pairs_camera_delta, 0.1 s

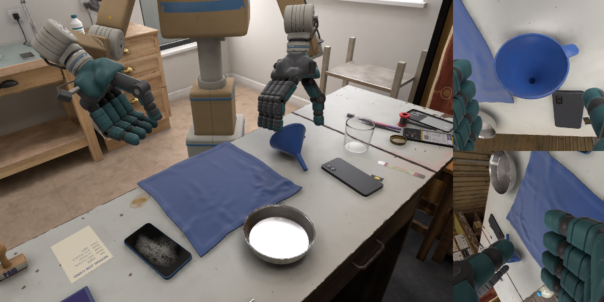R -193 -73 748, 74 66 14, -58 52 62, 36, tips 0 -32 180, 43 30 183, 14 30 183, -14 30 183, -43 30 183. L 193 -91 891, 0 97 23, 92 -9 37, 140, tips 0 85 180, 43 -80 184, 14 -80 184, -14 -80 184, -43 -80 184. Camera 550, -6 -83 -55

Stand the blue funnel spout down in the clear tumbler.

R: position x=+0 y=+0 z=+0 rotation rx=+0.0 ry=+0.0 rz=+0.1 grip=+1 thumb thumb_x=+0 thumb_y=+0 thumb_z=+0 index index_x=+0 index_y=+0 index_z=+0 middle middle_x=+0 middle_y=+0 middle_z=+0 ring ring_x=+0 ring_y=+0 ring_z=+0 little little_x=+0 little_y=+0 little_z=+0 | L: position x=-4 y=-6 z=+20 rotation rx=-6.9 ry=+3.9 rz=-3.3 grip=+12 thumb thumb_x=+0 thumb_y=+4 thumb_z=+0 index index_x=+0 index_y=-7 index_z=+0 middle middle_x=+0 middle_y=-7 middle_z=+0 ring ring_x=+0 ring_y=-7 ring_z=+0 little little_x=+0 little_y=-7 little_z=+0
